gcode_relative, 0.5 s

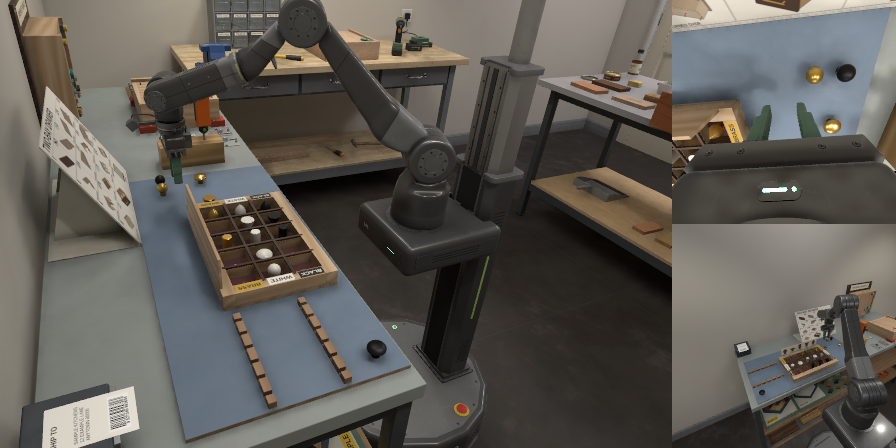R 623 -297 87, 0 1 -100, -2 -100 -1, 36. Base. Camera 781 896 660, -40 -75 -52, -90 44 6

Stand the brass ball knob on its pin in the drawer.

G91 G1 X32.4 Y-49.4 Z-5.0 A-0.4 B0.4 C0.0 S35.8
